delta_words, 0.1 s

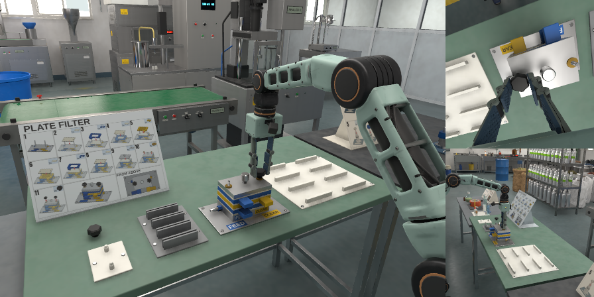R 131 444 898, 0 100 1, -90 0 -44, 35. Base. Camera 577, 1 39 92, 100 -2 0

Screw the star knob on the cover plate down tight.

R right 1 down 1 near 1 tipnear 1 cw 30 close 6 B500500500
